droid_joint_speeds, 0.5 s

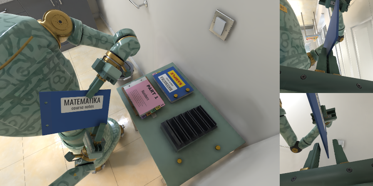R joints 71 26 -120 94 -96 -90 -3, 372 28 232, 5 77 63, 84 -38 39, 30. L joints 44 37 -20 127 142 -97 -28, 337 76 352, -22 -90 -39, 84 -37 39, 2. Torso joints 344. Base. Camera 637 -45 750, -32 42 -85, 87 49 -8

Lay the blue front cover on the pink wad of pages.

[0.00, 0.00, 0.00, 0.00, 0.00, 0.00, 0.00, 1.00, 0.00, 0.00, 0.00, 0.00, 0.00, 0.00, 0.00, 1.00, 0.000, 0.000, 0.000, 0.000]
